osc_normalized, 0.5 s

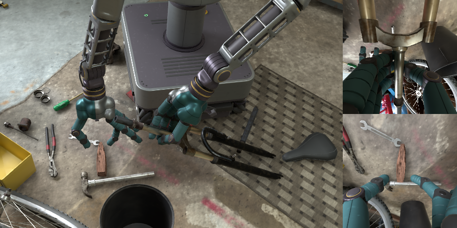R 431 -448 122, 23 -3 -97, 0 100 -4, 66, tips 0 -48 232, 37 164 206, 0 46 235, -37 164 207. L 569 -211 289, 9 -50 -86, 99 -1 11, 0, tips 0 12 231, 37 -5 233, 0 -11 235, -37 -4 233. Camera 1372 -420 1402, -62 18 -76, 20 98 7

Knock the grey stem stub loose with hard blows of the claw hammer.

[0.082, -0.019, -0.343, 0.000, 0.000, 0.000, 0.39, 0.000, 0.013, 0.000, 0.000, 0.003, 0.000, 0.000, -0.019, 0.000, 0.000, -0.003, -0.004, 0.000, 0.001, 0.000, 0.000, 0.000, 0.000, 1.00, 0.000, 0.000, 0.000, 0.000, 0.000, 0.000, 0.000, 0.000, 0.000, 0.000, 0.000, 0.000]
